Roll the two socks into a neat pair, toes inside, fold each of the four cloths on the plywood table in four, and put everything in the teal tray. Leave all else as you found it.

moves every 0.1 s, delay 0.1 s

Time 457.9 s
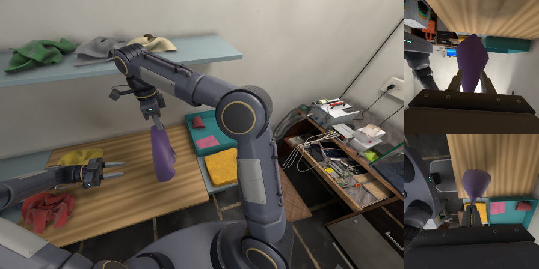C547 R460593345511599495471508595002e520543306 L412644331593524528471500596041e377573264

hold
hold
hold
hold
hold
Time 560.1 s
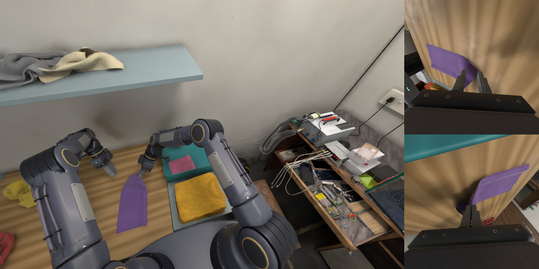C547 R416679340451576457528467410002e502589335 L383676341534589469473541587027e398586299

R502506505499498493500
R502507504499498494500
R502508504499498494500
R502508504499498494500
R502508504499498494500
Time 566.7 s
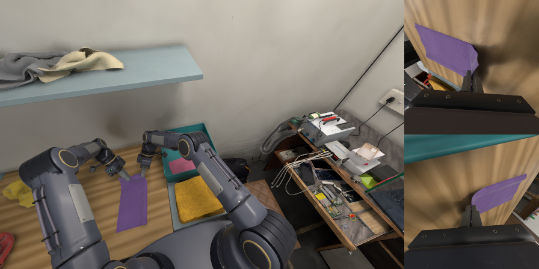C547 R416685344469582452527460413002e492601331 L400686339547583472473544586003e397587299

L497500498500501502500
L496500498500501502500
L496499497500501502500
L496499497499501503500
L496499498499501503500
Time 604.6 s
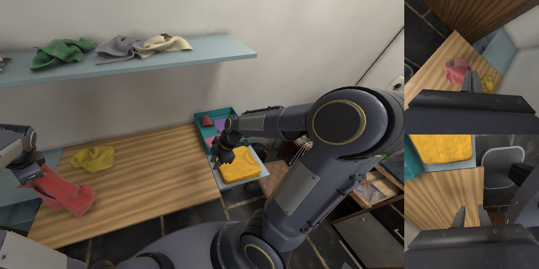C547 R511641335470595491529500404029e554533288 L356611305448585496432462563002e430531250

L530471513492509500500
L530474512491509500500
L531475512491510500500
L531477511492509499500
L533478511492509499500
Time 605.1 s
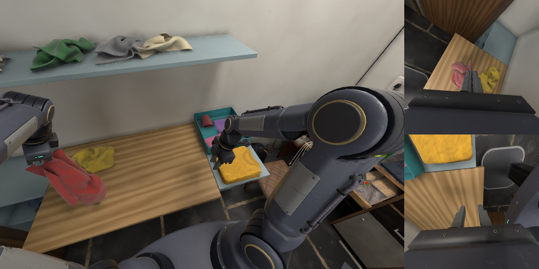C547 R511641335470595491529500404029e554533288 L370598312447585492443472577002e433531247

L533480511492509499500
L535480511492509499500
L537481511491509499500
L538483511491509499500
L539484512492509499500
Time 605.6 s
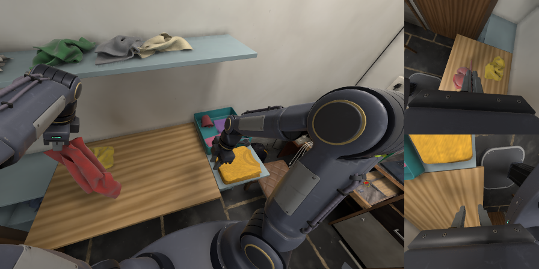C547 R511641335470595491529500404029e554533288 L388588318447584488456486589002e438530250

L541485512492508499500
L543487511492508499500
L541489510492508499500
L525493506495506499500
hold
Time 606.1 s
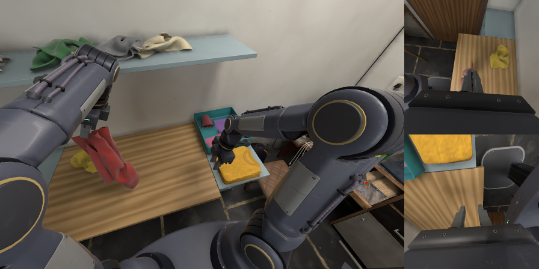C547 R511641335470595491529500404029e553533287 L409581325447583484470500596002e447531256

L499500498500500500500
hold
L500499499
hold
hold
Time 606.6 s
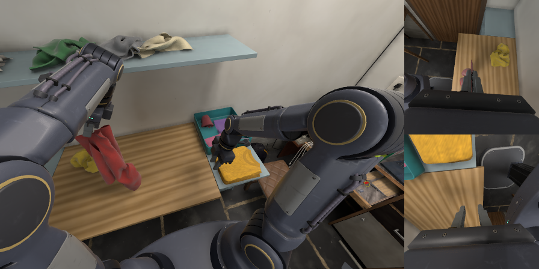C547 R511641335470595491529500404029e554533287 L410581325447583484471500596002e448532257

hold
hold
hold
hold
hold
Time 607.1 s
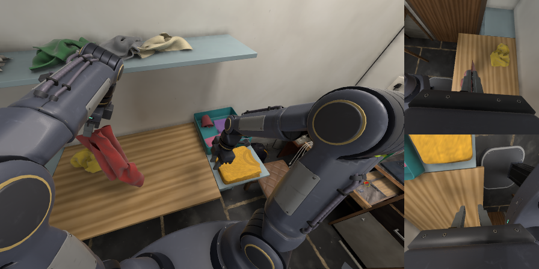C547 R511641335470595491529500404029e554533287 L410581325447583484471500596002e448532257

hold
hold
hold
hold
hold
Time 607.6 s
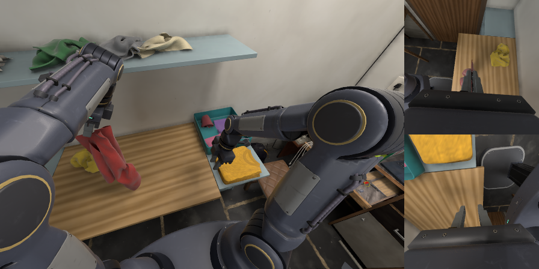C547 R511641335470595491529500404029e554533287 L410581325447583484471500596002e448532257

hold
hold
hold
hold
hold
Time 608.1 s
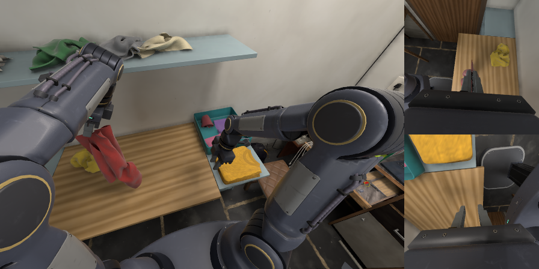C547 R511641335470595491529500404029e554533287 L410581325447583484471500596002e448532257

hold
hold
hold
hold
hold
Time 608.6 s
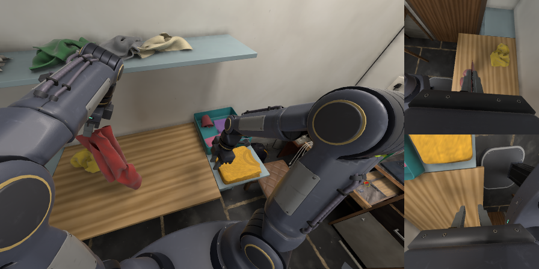C547 R511641335470595491529500404029e554533287 L410581325447583484471500596002e448532257

hold
hold
hold
hold
hold
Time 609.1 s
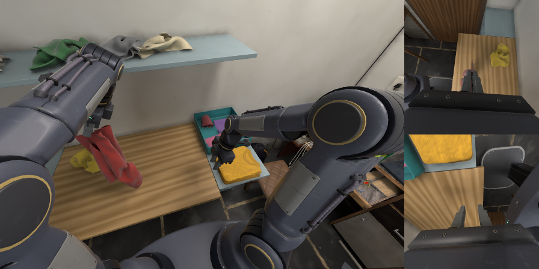C547 R511641335470595491529500404029e554533287 L410581325447583484471500596002e448532257

hold
hold
hold
hold
hold
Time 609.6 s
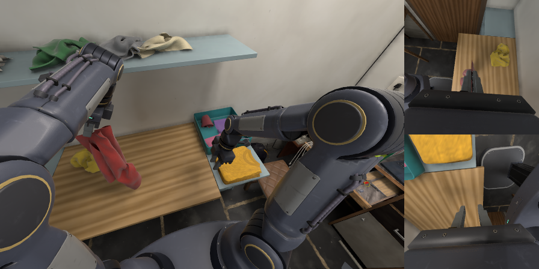C547 R511641335470595491529500404029e554533287 L410581325447583484471500596002e448532257

hold
hold
hold
hold
hold
hold
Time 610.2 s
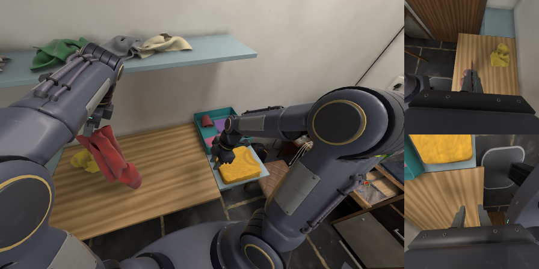C547 R511641335470595491529500404029e554533287 L410581325447583484471500596002e448532257

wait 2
R498499500497507500503
R496498500493515500505
R495497500492518500500
R495497501492518499500
R495497501492517499500
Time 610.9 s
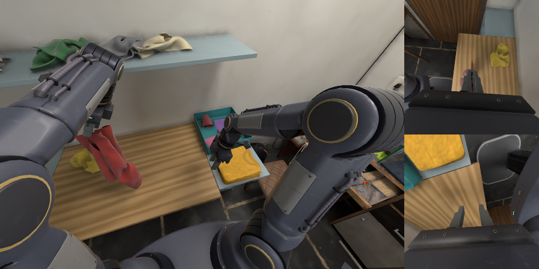C547 R509640336469594488506489401034e552533289 L410581325447583484471500596002e448532257

R494497500492517500503
R494497500492518500500
R494497500492518500500
R493497500492518500500
R493497500492517500504
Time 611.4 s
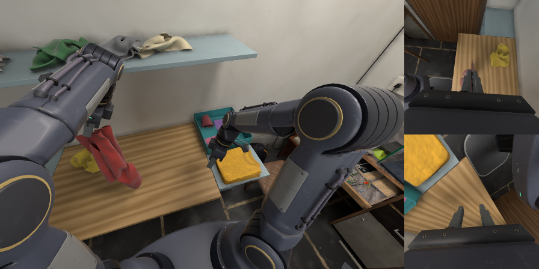C547 R506639336465592485474475407037e549533290 L410581325447583484471500596002e448532257

R493497500492517500500
R493498500492518500500
R493498500492518499500
R493497500492518499504
R492497500492517500500e492500500
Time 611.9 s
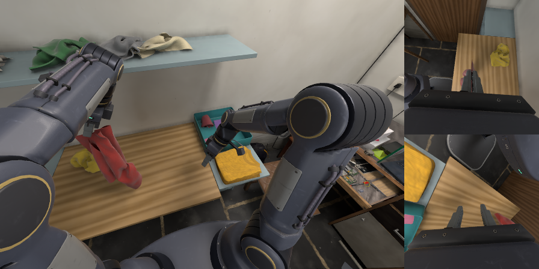C547 R503638337461591483448463423045e547533291 L410581325447583484471500596002e448532257

R492497500493517500500e491500500
R492497500492517500500
R492497500492518500503
R491498500492518500500
R491497500492518500500
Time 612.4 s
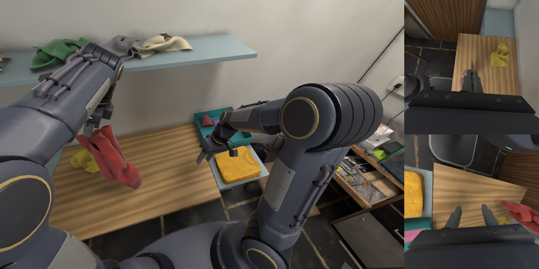C547 R498637337455588484425453453048e543533291 L410581325447583484471500596002e448532257

R492497500492517500500
R492497500492517500503
R491498500489515501500
R491498500486512502500
R491498500485510502500
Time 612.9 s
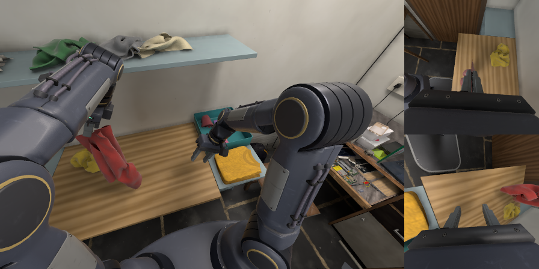C547 R494636338451585482417448482051e541533292 L410581325447583484471500596002e448532257

R490497500484510503500
R490497499484511503500
R490497499484511503503
R489497499485511503500
R489497500485511503500
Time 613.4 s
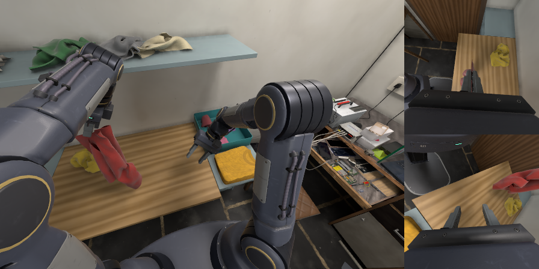C547 R488634338441574468419444518051e535537301 L410581325447583484471500596002e448532256

R489497500485511503500
R489498499484510503500e489508513
R488498499484511503500
R488498500484511503500
R488497499485511503500
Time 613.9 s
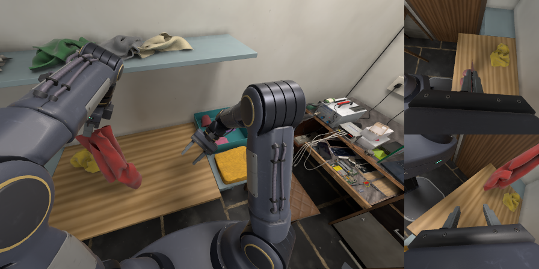C547 R482633338432562462428449546054e531541306 L410581325447583484471500596002e448532256

R488497499485511503503
R487497499484511503500
R487498499484511503500
R487498499485511503500
R486497499484510503500
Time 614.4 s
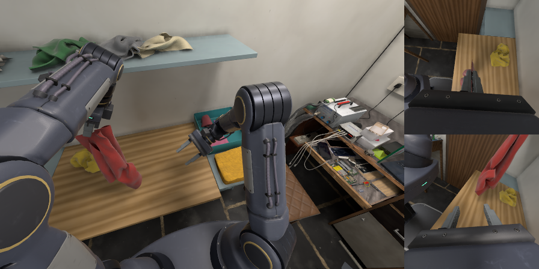C547 R474632338420545461444465575057e529545312 L410581325447583484471500596002e448532256

R486497500485510503500
R486498500485511503500
R486497498484511503503
R487497499485511503500e494505505
R492498499491507502500
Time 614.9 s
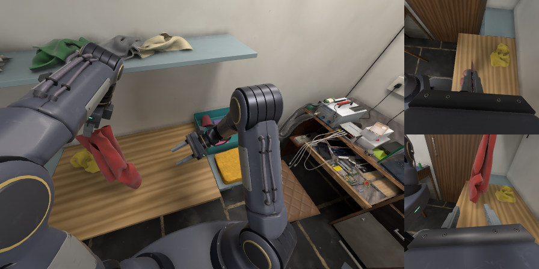C547 R468631338412532465459485590057e528547315 L410581325447583484471500596002e448532256

hold
hold
hold
hold
R500500499
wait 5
R501499499
hold
hold
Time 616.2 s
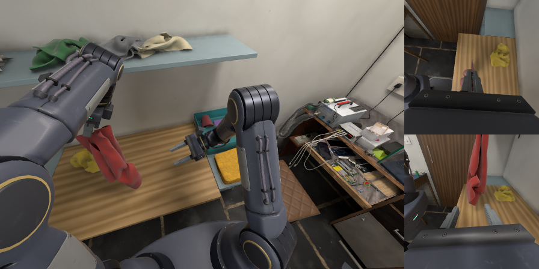C547 R466631339410529468463489592060e526548316 L410581325447583484471500596002e448532256

hold
R494499499493504501500
R489498499488508502500
R491499499491506501500
R497499499
R500499499499501500500
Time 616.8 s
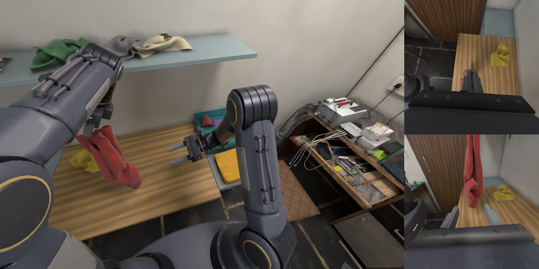C547 R463631339407524471470500595060e526549317 L410581325447583484471500596002e448532256

hold
hold
hold
hold
R498504498 L501498499500507500500
R496509497 L502497500500513500500
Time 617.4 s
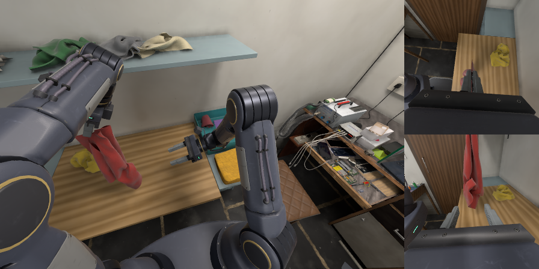C547 R463631339407524472471500596060e526549317 L410581325446583484472500596002e448532256

R496512496 L503497500500515500500
R496512497 L503497501500515500500
R496512498 L503496501500516500500
R497512498 L503496501500516500500
R497512497 L503497501500515500500
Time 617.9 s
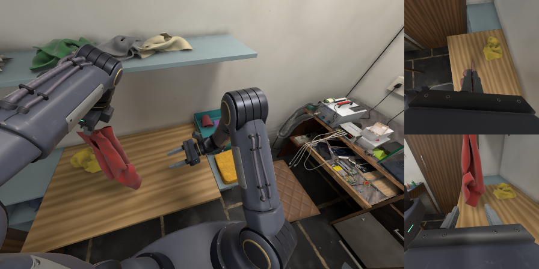C547 R461638337407524472471500596060e523553321 L412579326444583501503500600002e442530247

R496511497 L503497501500515500500
R496511497 L503496500500516500500
R497512497 L503496500500516500500
R497512497e491510506 L504497501500516500500
R496512498 L504497501500515500500
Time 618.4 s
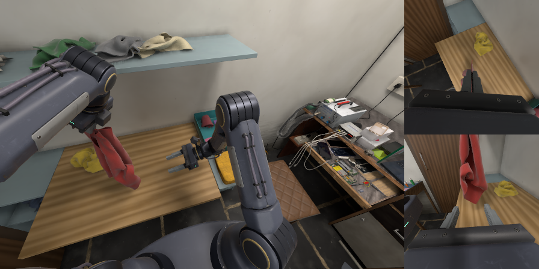C547 R459645336407524472471501596060e520558324 L413578327447583517531500595002e435530240

R496511498 L503497500500515500500
R496511498 L503496500500515500500
R496512497 L503496501500516500500
R496512497 L503497501500516499500
R497512497 L503497501500515500500
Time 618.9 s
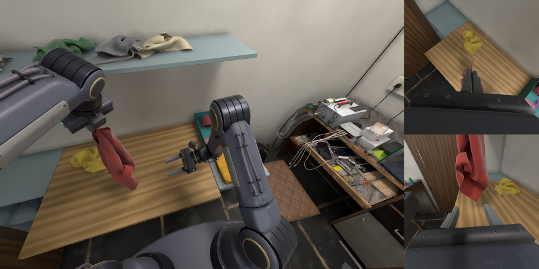C547 R457651336407524472471500596060e517562327 L414577328453583530554500584002e428531234

R497511497 L503496501501515500500
R497512498 L504496501500516500500
R497511498 L503497500500515500500
R497511498 L503497500500515500500
R497511497 L503497501500514500500
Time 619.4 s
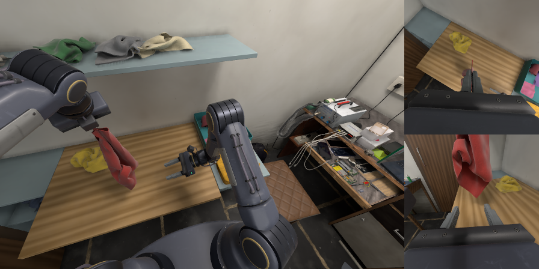C547 R455657335407524472471501596060e515567330 L416575329463583542575500566002e421533229

R498507498 L503498500500509500500
hold
hold
hold
L500499499
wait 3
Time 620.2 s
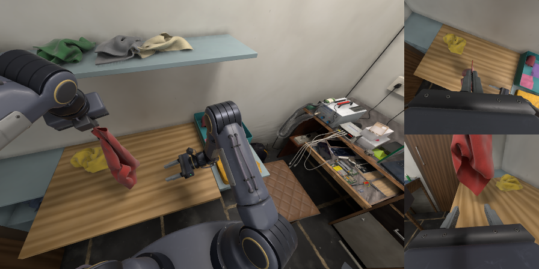C547 R454660334407524472471500596060e514570331 L416575330468583545582500557002e418534227

hold
hold
hold
hold
hold
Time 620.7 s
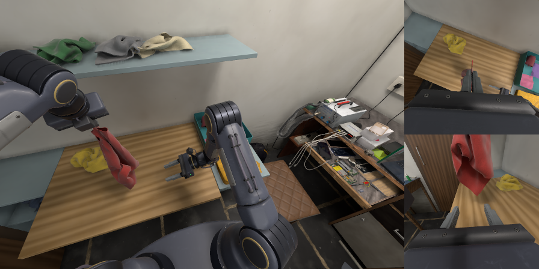C547 R454660334407524472471500596060e514570331 L416575330468583545582500557002e418534227

hold
hold
hold
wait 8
R498500499500500501500 L502498498500507500500
R496501499500500502497 L502497498500513500500
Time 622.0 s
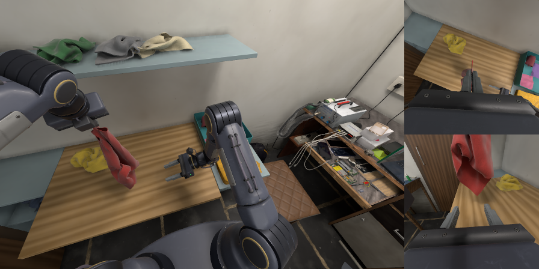C547 R454660334407524472471500596060e514570331 L416575330468583545582500557002e418534227

R494501500500500503500 L502497498500516500500
R494501500e494507502 L502497498501516500500
R495501500499500502500 L502497498500516500500
R495501499499500502500 L502496498500515500500
R495501500499500503500 L503497498500515500500
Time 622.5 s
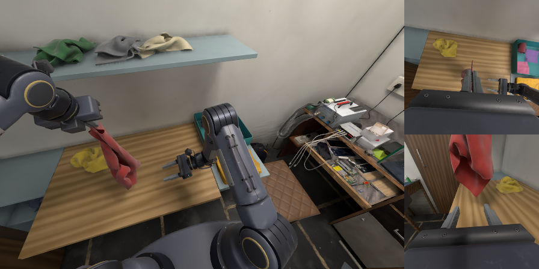C547 R451661335406520471471500596057e512573332 L417574329481583552594500533002e412537223

R495501500 L503497498500516500500
R495501500500500502500 L502496499500516500500e491506497
R494501500500500503497 L502496498500515500500
R494501500499500503500 L503497498500515500500
R495501500499500502500 L503497498501516500500
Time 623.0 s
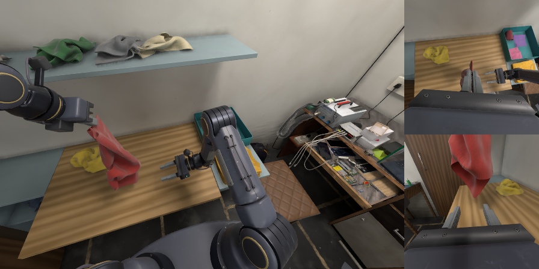C547 R448661335406516471471500596054e511576334 L418572329497583555600500506002e407539221

R495501499499500502500 L503497498501516500500
R495501499500500502500 L502497498500516500500
R495501500500500503500 L502497498500516500500
R495500500499500503497 L503496498500515500500
R495500500 L503497498500515500500
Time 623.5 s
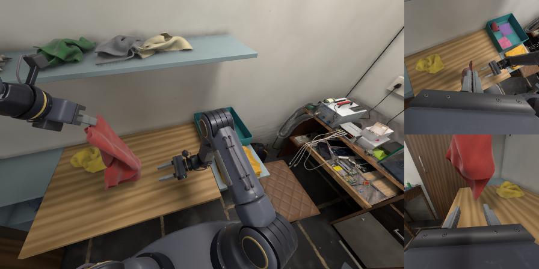C547 R444662335405511471471500596054e510580335 L419571329515583554597500474002e406540221

R495501500499500502496 L503497498500515500500
R495501500500500503500 L503497498500516500500e505496507
R496501500 L502497498500515500500
R498500499500500501500 L502498498500510500500
hold
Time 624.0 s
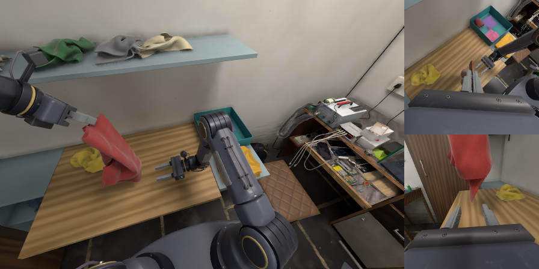C547 R442663335405507471471500596050e509583336 L419570328528583548587499451002e408539223

hold
hold
L501499499
hold
hold
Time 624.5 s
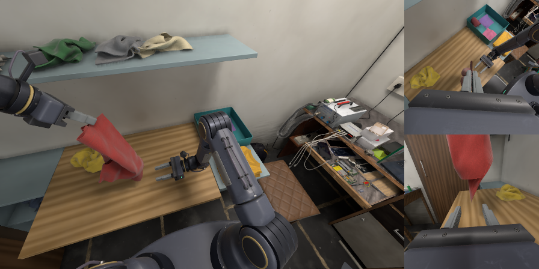C547 R442663335405507471471500596050e509583336 L419570328529583547586499448002e409538224

R501500500
hold
hold
hold
R501499499
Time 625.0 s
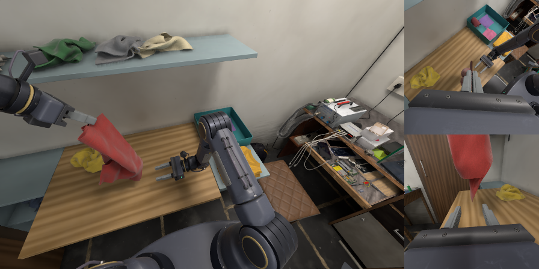C547 R442663335405507471471500596050e509583336 L419570328529583548586499448002e409538224

hold
hold
hold
hold
hold
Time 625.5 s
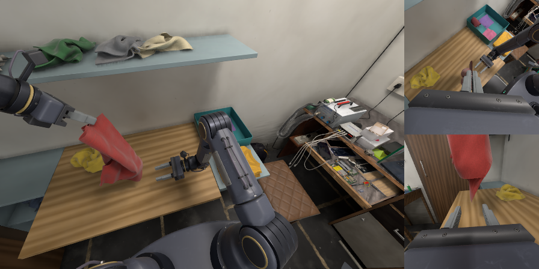C547 R442663335405507471471500596050e509583336 L419570328529583548586499448002e409538224

hold
hold
hold
hold
hold
hold
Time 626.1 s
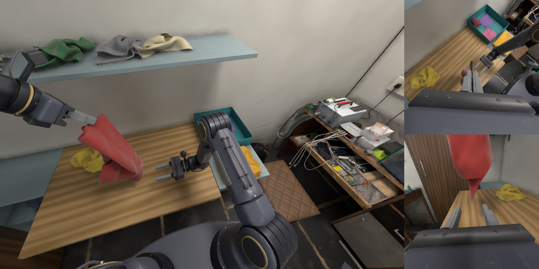C547 R442663335405507471471500596050e509583336 L419570328529583548586499448002e409538224

hold
hold
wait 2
R486501495
R471502491e482506494
R466503490e479508493
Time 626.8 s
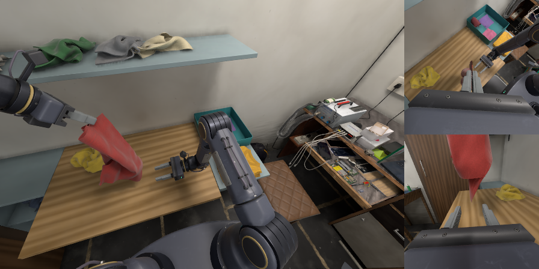C547 R440663335405507471471500596050e508583336 L419570328529583548586499448002e409538224

R471502491e484506494
R477501493e488505495
R482501494500501500497e489504495
R485501494
R486500495
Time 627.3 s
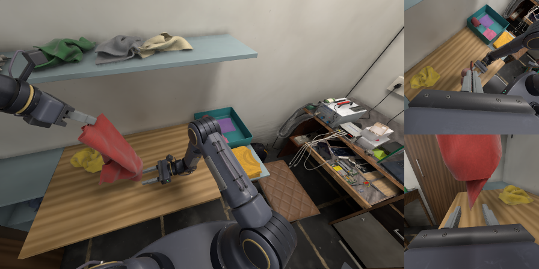C547 R425665331405507471471500596050e500586333 L419570328529583548586499448002e409538224

R490499497
R494499497
hold
R500500499
hold
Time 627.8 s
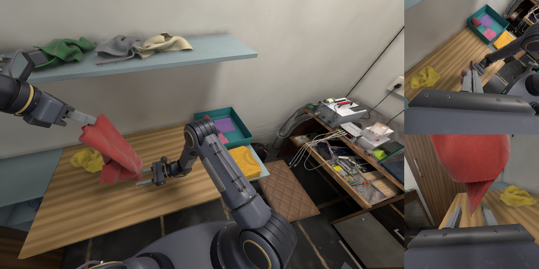C547 R420665329405507471471500596047e498587331 L419570328529583548586499448002e409538224

hold
R501499499500500500475
hold
hold
hold
hold
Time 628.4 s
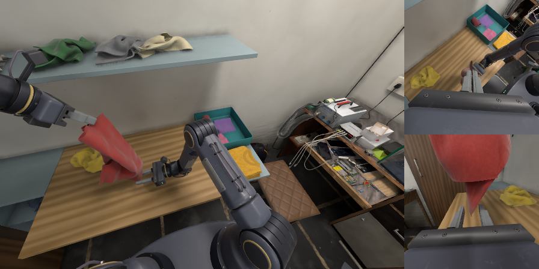C547 R420665329405507471471500596026e498587331 L419570328529583548586499448002e409538224

hold
R501499499500500500478
hold
hold
hold
